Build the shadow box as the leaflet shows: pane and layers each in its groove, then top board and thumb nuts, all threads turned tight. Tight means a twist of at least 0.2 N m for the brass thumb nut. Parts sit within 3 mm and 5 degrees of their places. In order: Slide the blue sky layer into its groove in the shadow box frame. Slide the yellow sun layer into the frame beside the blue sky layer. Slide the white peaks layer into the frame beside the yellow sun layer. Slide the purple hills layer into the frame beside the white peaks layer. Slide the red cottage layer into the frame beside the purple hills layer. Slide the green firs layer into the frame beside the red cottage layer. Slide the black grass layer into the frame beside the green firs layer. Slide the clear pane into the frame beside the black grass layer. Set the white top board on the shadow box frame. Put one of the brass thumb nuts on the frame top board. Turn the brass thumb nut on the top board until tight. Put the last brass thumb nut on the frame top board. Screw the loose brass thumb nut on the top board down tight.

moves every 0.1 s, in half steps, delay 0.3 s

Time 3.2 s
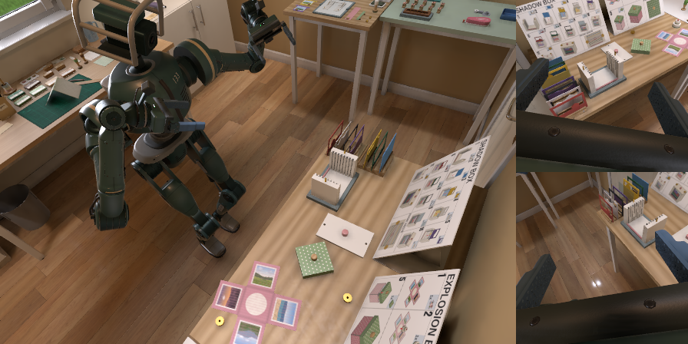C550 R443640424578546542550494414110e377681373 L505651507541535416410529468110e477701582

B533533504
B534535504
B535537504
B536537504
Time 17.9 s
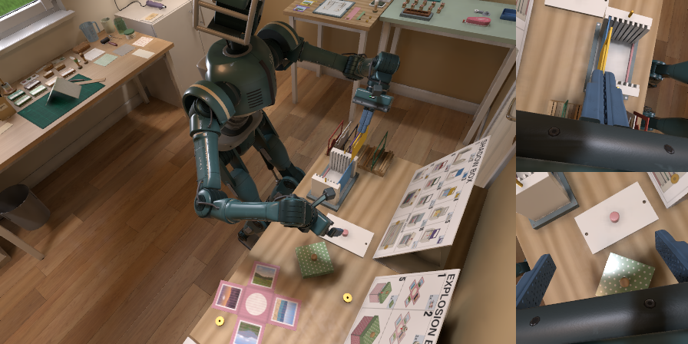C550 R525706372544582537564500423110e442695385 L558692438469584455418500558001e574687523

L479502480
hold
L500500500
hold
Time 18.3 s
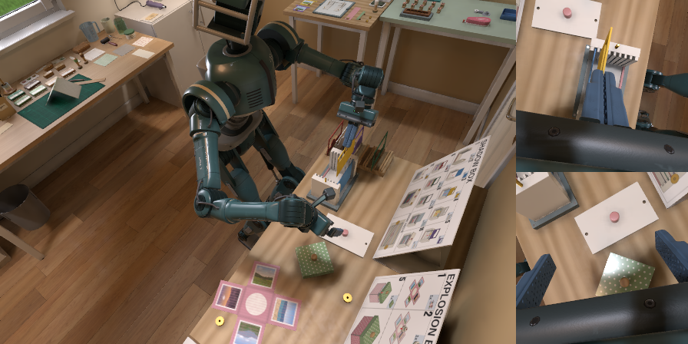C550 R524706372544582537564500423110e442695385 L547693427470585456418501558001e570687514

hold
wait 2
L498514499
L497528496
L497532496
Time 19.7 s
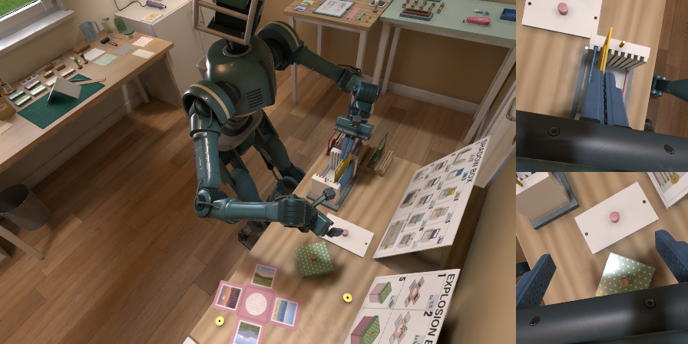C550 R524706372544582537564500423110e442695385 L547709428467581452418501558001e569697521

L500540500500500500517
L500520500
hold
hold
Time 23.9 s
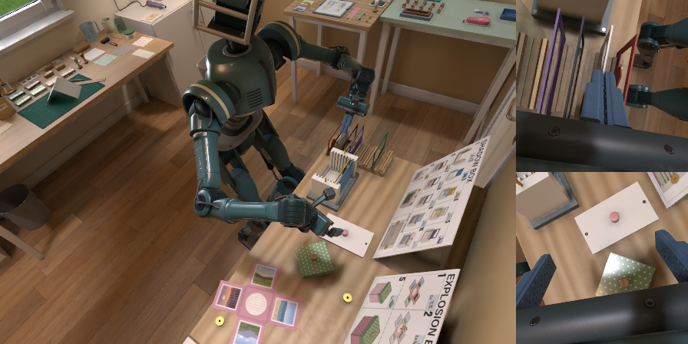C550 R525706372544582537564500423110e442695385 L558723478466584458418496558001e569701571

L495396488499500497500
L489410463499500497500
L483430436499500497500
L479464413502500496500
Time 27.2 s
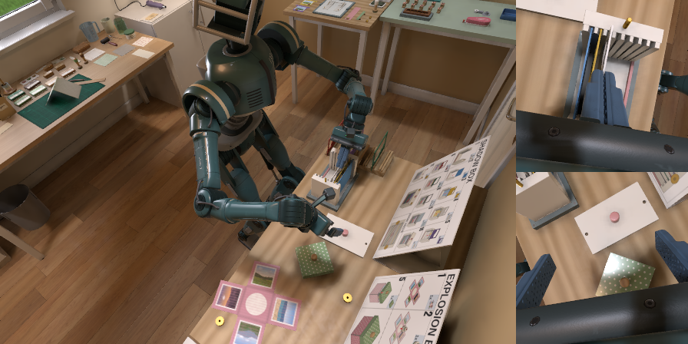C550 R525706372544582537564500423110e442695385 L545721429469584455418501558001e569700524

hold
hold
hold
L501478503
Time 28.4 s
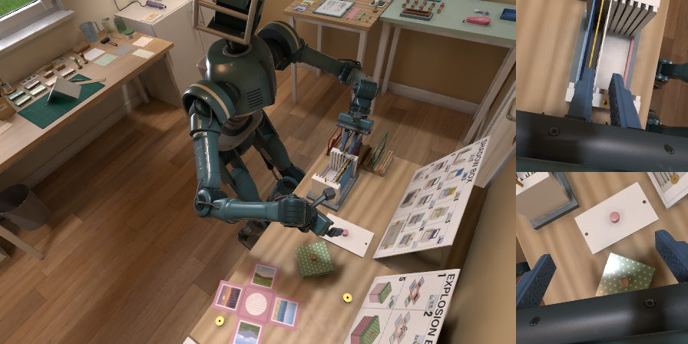C550 R525706372544582537564500423110e442695385 L554715446470584454418503557018e574698540

L545504579498500499500
L537504564
L526504547
L512502524
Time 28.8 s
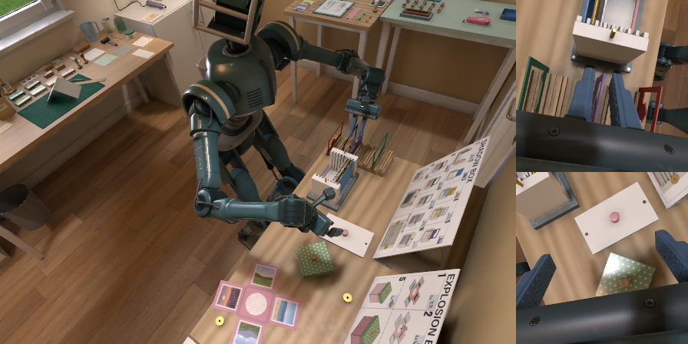C550 R525706372544582537564500423110e442695385 L565716464471583452418504557018e574698560

L505500507
hold
hold
hold
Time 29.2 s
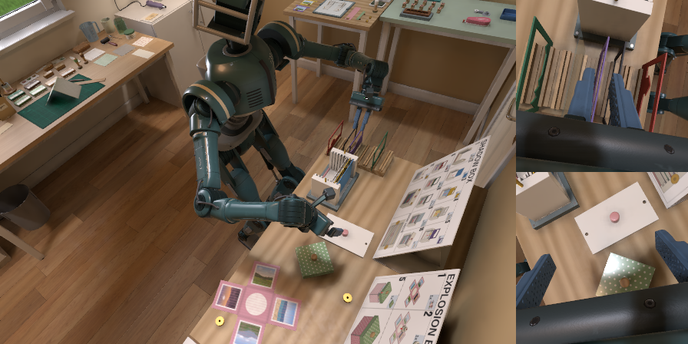C550 R524706372544582537564500423110e442695385 L569717470471583452418504557018e573697566

L498518499
L496536498499502502500
L498540499
L500532500
L500518500
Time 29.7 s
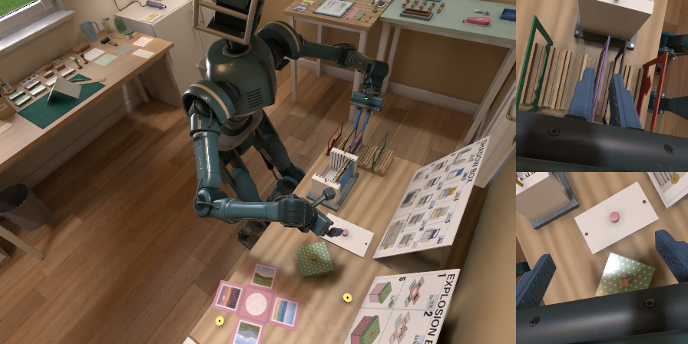C550 R524706372544582537564500423110e442695385 L569719470470583453418503557018e572698566

hold
hold
L500500500500500500482
hold
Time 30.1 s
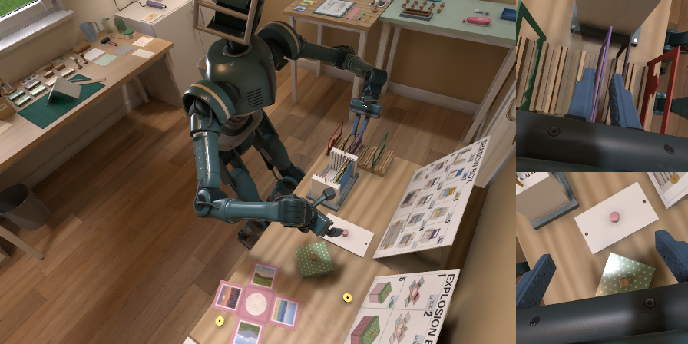C550 R524706372544582537564500423110e442695385 L568725470469583452419503558018e571700567

hold
hold
hold
hold
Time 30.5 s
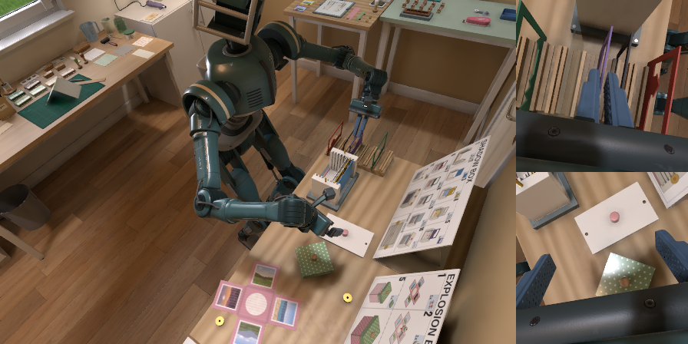C550 R524706372544582537564500423110e442695385 L568725470470583452419503558002e571700567

L500480500e502500496
L499456502
L498432499
L498416499
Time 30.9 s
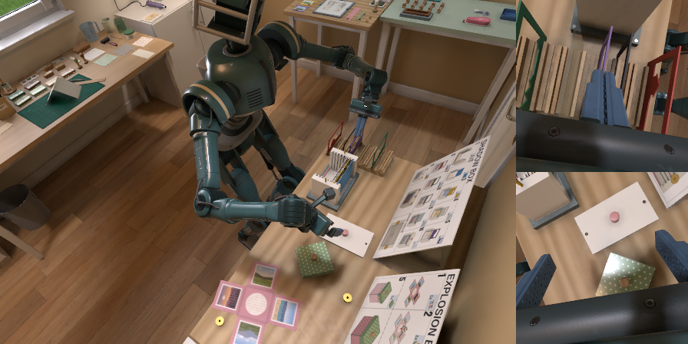C550 R525706372544582537564500423110e442695385 L569723470469583452419503558001e571700567

L497404496501500503500
L493402492503500504500
L481414470504500502500
L468432448504500500500
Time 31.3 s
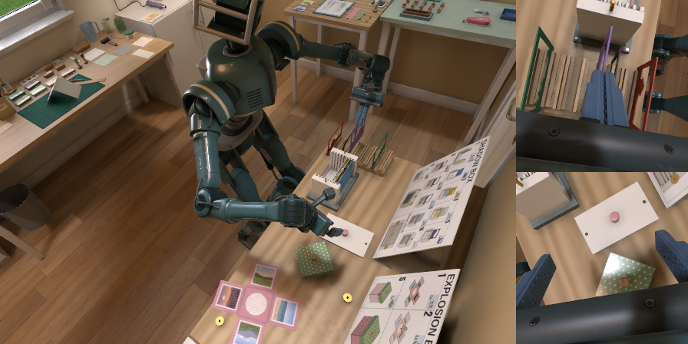C550 R524706372544582537564500423110e442695385 L568706470469583453418503558001e575693563

L456462428
L448488418503500499500
L445502414504500497500
L445506414504500497500
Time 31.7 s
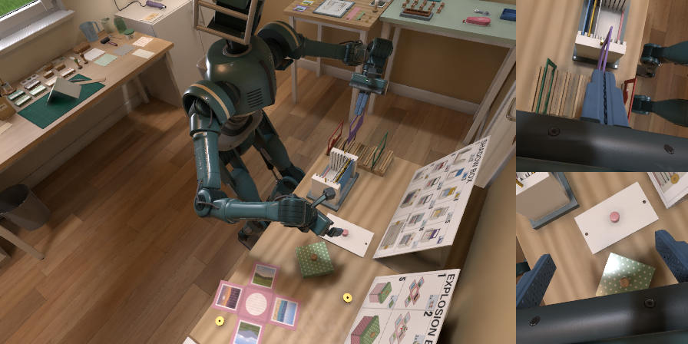C550 R524706372544582537564500423110e442695385 L562691460469584455418501558001e579686547

L447508415504500497500
L449508418
L458506432501498498500
L469504451501498498500
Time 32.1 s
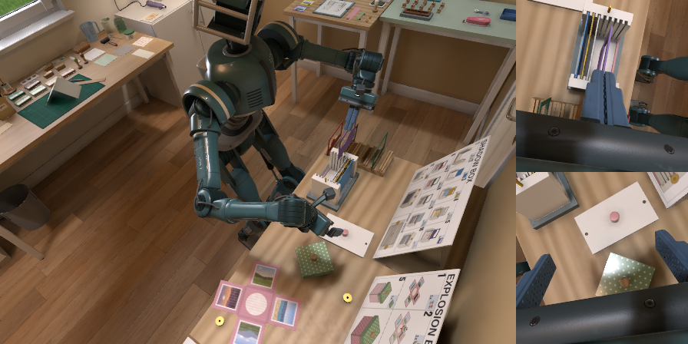C550 R524706372544582536564500423110e442695385 L549692441470586458419500558001e577684528

L484504474
hold
hold
hold
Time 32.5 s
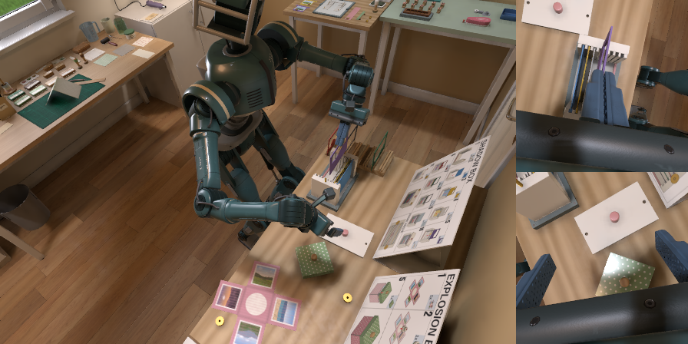C550 R524706372544582537564500423110e442695385 L542693430471586459418500557001e573682517

hold
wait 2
L498514499
L497528496e494522499
L497532496
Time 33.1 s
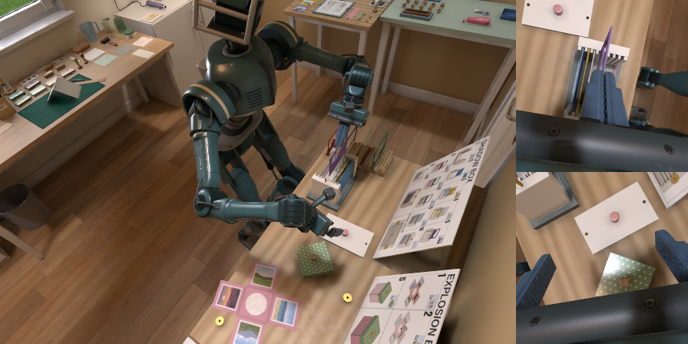C550 R524706372544582537564500423110e442695385 L542693430471586458418501557001e573682517

L497530496
L500532500497500501500
L503536504496500503500
L505544507493500505500
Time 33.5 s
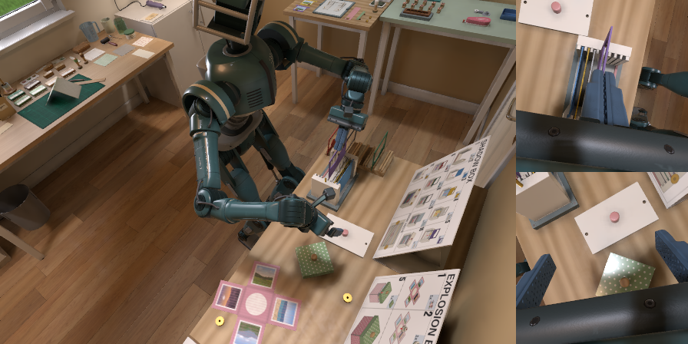C550 R525706372544582537564500423110e442695385 L542699429471586458418501557001e572686517

L505552507490500506500
L504562506
L501568503
L502558501
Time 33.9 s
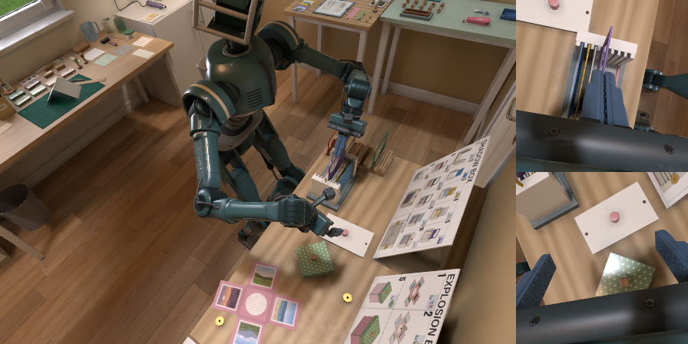C550 R524706372544582537564500423110e442695385 L542707430469584455418501557001e572694523

L500540500500500500517
L500520500
L500506500
hold
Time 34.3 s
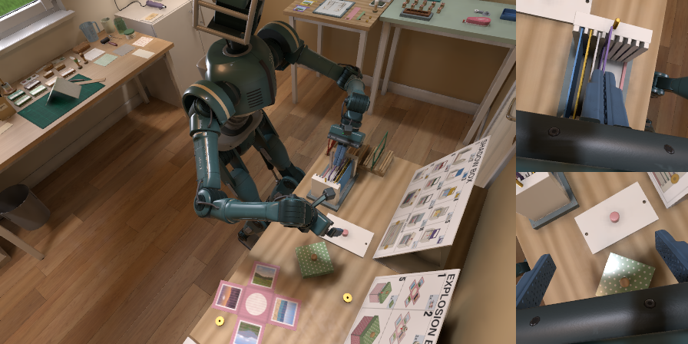C550 R524706372544582537564500423110e442695385 L542720431468582453418501558001e570700527

hold
hold
L500478504
L503458513
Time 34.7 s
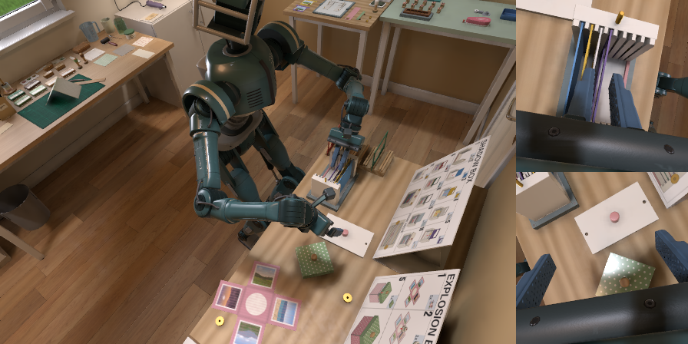C550 R524706372544582537564500423110e442695385 L542722431468582453418501558018e570700527

L509464545
L513482581502500501500
L514498601504500500500
L515506604504502500500
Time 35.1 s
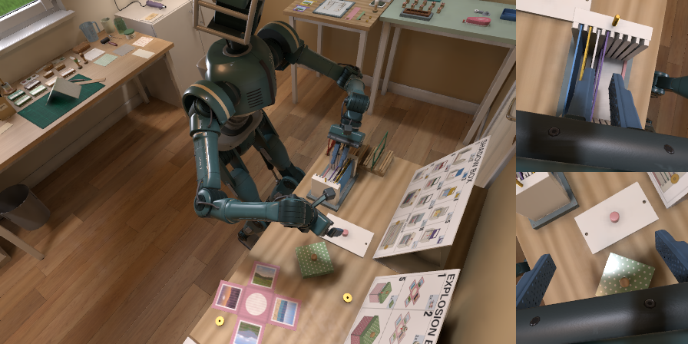C550 R524706372544582537564500423110e442695385 L543716433468582453418501558018e572698530

L515510604504502500500
L517510605504500502500
L517510605504500502500
L516510602504502500500
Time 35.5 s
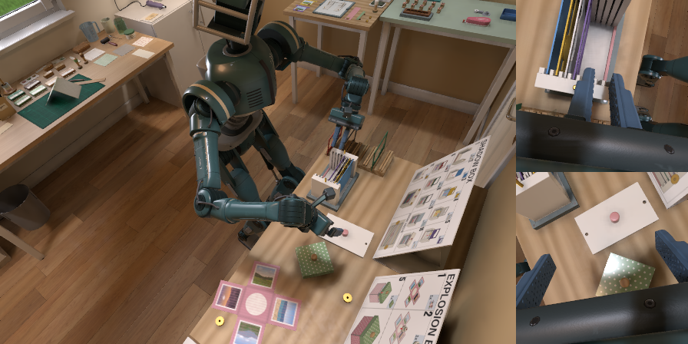C550 R524706372544582537564500423110e442695385 L547716455468584455418500558018e575698551

L512510582504502500500
L509506558
L504504531502500501500
hold
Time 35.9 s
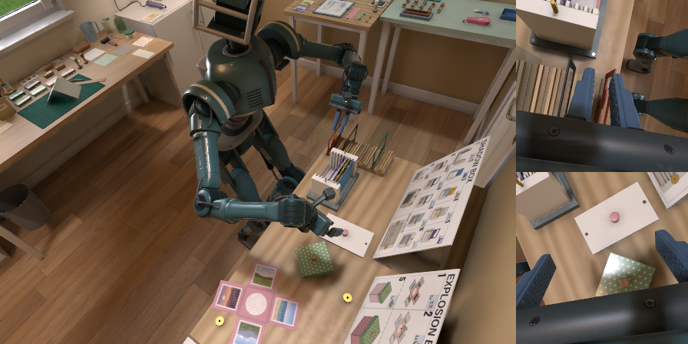C550 R525706372544582537564500423110e442695385 L550718477468585458418498558018e572695573

hold
hold
hold
L500518500
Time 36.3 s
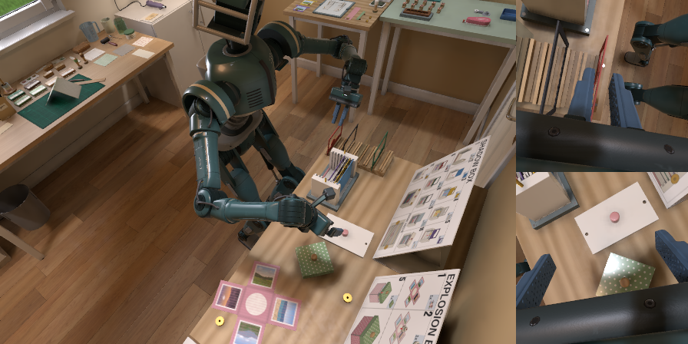C550 R524706372544582537564500423110e442695385 L551719483468585458418497558018e571693578

L499536502
L499540502
L499532502
L499518502
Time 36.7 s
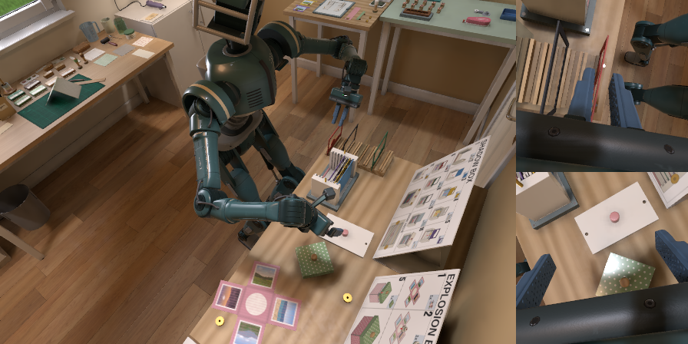C550 R524706372544582537564500423110e442695385 L551721483467585459418497558018e570695578

hold
hold
L500500500502500501482
hold
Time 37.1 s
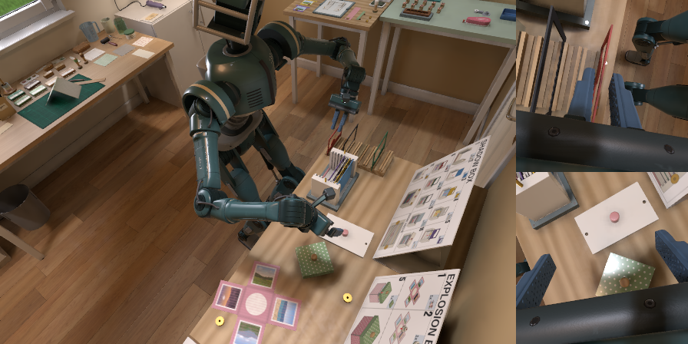C550 R524706372544582537564500423110e442695385 L551727483467585458419497558018e569696579

hold
hold
hold
hold
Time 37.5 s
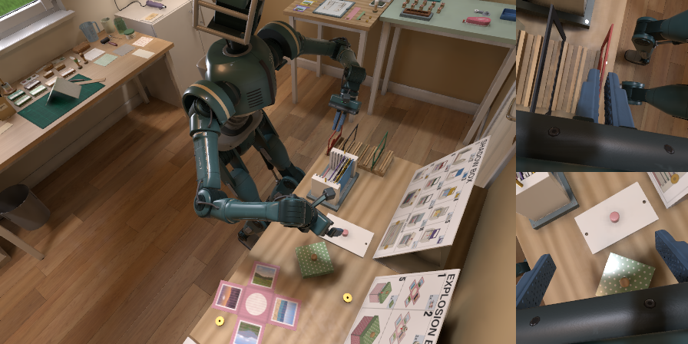C550 R525706372544582537564500423110e442695385 L551727483467585459419496558002e569696579

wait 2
L501478498
L501452498498500499500
L500424500
L498406499498500499500
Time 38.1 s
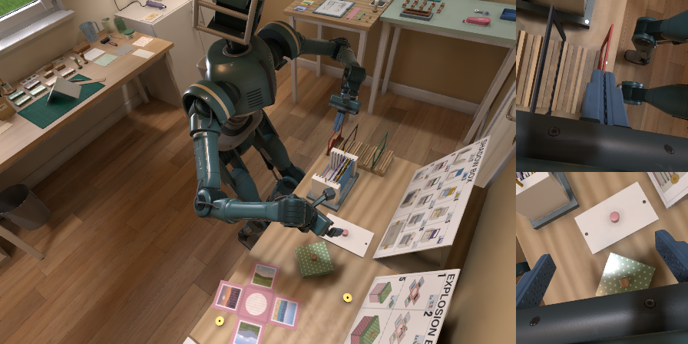C550 R525706372544582537564500423110e442695385 L551725483467585459419496558001e569695578

L497396496496500498500
L496396489
L491408464499500497500
L486428435502500496500
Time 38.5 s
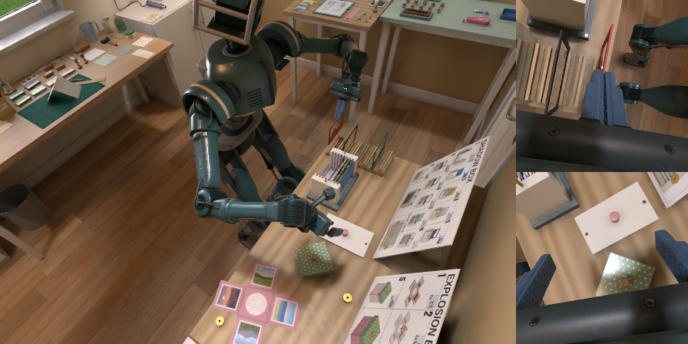C550 R525706372544582537564500423110e442695385 L551706483468585457418498558001e573689574

L481462410504500497500
L479492395504500497500
L479506391502500496500
L479508391502500496500
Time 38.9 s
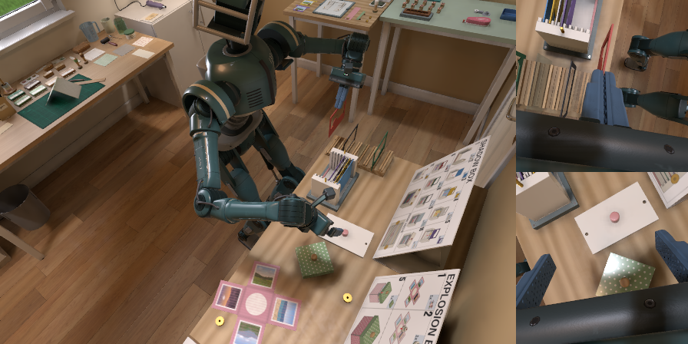C550 R524706372544582536564500423110e442695385 L548691470470586458418500558001e579684554

L479508391502500496500
L479510395502500496500
L483510413
L489506436501498498500
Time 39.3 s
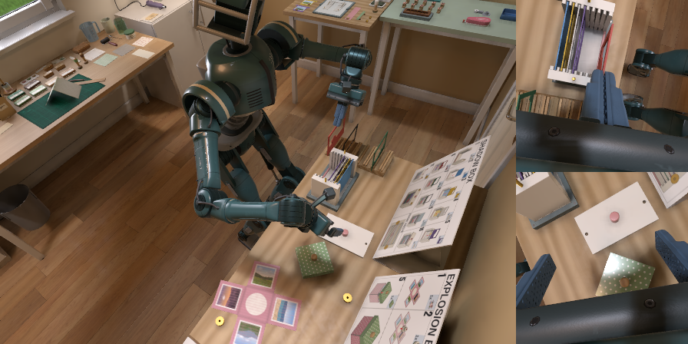C550 R525706372544582536564500423110e442695385 L543692446472588461419500558001e578681530

L497504467
hold
hold
hold
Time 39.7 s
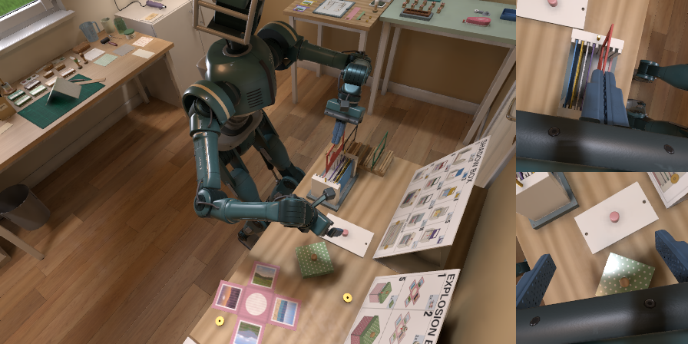C550 R524706372544582537564500423110e442695385 L540693432474589462418500558001e574678517

hold
hold
L500500500
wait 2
L498514499
L498528499
L499532497
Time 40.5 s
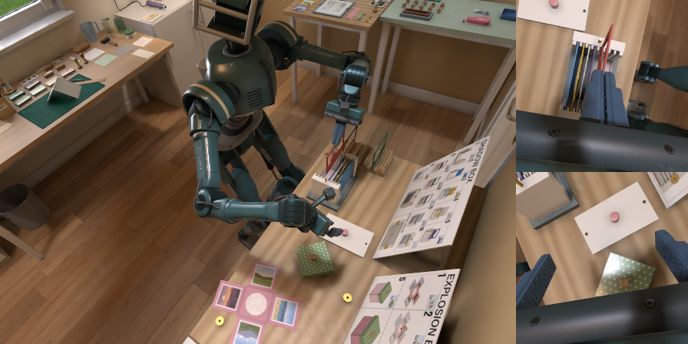C550 R524706372544582537564500423110e442695385 L540693432474588461418501557001e574678517

L499530497
L500532500497500501500
L503536504494500504500
L504544506493500505500
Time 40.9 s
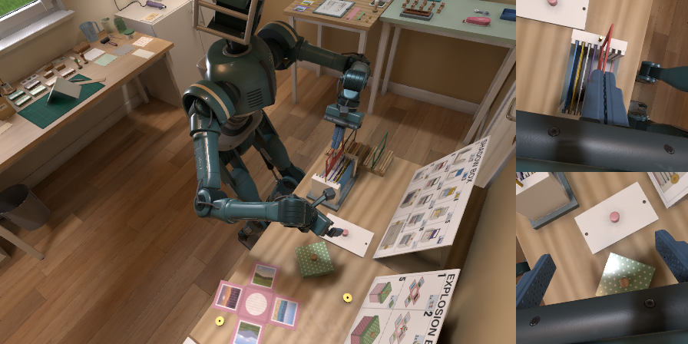C550 R525706372544582537564500423110e442695385 L540699432474588462418501557001e574682518

L505554507493500505500
L504564504e492546525
L501568503
L500556500
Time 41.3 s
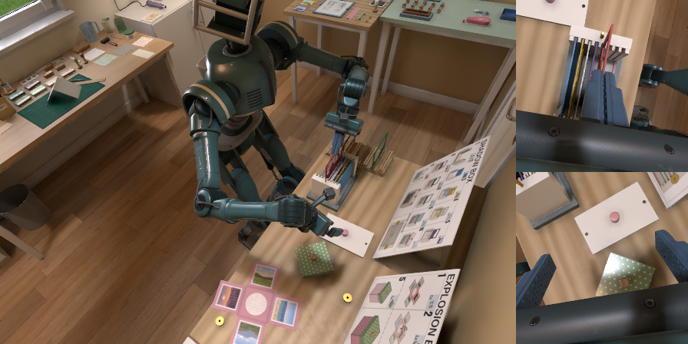C550 R525706372544582537564500423110e442695385 L540707432471586458418501558001e574689524

L500540500500500500517
L500520500
hold
L500500500
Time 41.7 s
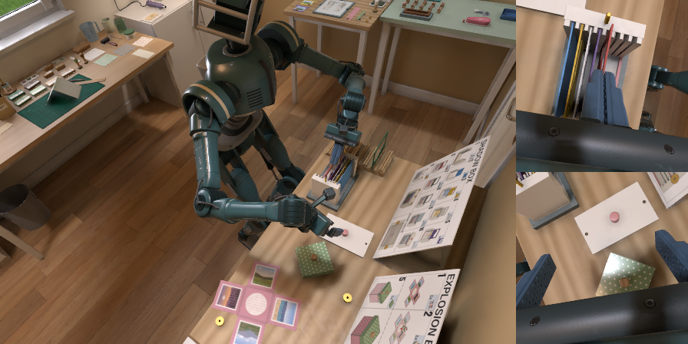C550 R525706372544582537564500423110e442695385 L540720433470585457418501558001e572696527

hold
hold
L504476502
L512456508
L540460522497500501500
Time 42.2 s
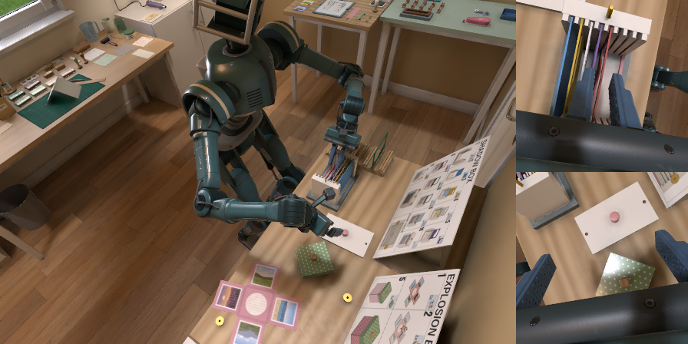C550 R524706372544582537564500423110e442695385 L540722433470585457418501558018e572697527

L572476539495500502500
L590490548495500502500
L594498550495500502500
L594500550495500502500
